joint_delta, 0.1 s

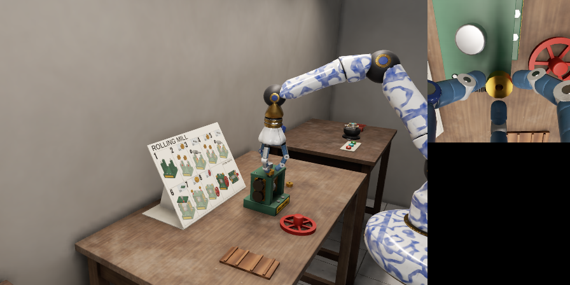R joints 30 38 46 89 -31 66 -128, 567 0 977, 2 -4 -100, -88 48 -3, 32, tips 0 -24 146, 21 12 147, -21 12 147. Torso joints 520. Base. Camera 100 1064 1402, 53 -80 -28, -83 -56 1

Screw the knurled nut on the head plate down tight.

R537535564508444508243501t500500500i500500500m500500500 B500500500
